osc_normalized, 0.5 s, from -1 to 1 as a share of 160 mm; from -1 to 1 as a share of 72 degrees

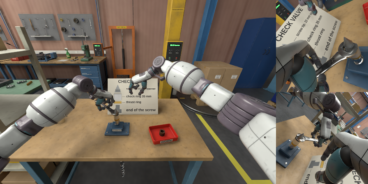R 877 126 232, 15 22 -96, -23 96 18, 21, tips 21 30 153, 22 87 155, 9 54 93. L 807 328 130, 6 10 -99, -80 60 1, 8, tips 26 -37 133, 27 -75 134, 9 -55 79. Base. Camera 214 14 591, 88 13 -47, 14 -99 0

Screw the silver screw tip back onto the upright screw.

[0.000, 0.000, 0.000, 0.000, 0.000, 0.000, 0.65, 0.000, 0.000, 0.000, 0.000, 0.000, 0.000, 0.000, 0.000, 0.000, 0.025, -0.015, -0.002, 0.001, -0.002, -0.029, 1.00, 0.000, 0.000, 0.000, 0.000, 0.000, 0.000, 0.000, 0.000, 0.000, 0.000, 0.000, 0.000]
